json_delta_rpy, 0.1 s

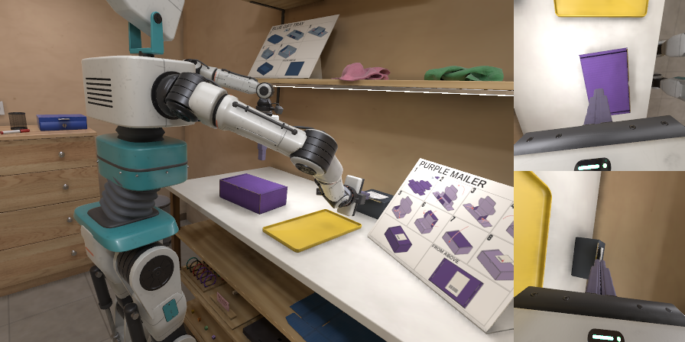R 683 -425 92, 97 5 -24, 24 -4 97, 0. L 519 -50 189, 0 1 -100, -100 2 0, 0. Base. Camera -373 -859 459, 71 66 -26, 69 -72 5

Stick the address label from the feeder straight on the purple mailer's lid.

{"right": {"position": {"x": -6.1, "y": 2.1, "z": 20.8}, "rotation": {"roll": 0.0, "pitch": -0.2, "yaw": 0.0}}}
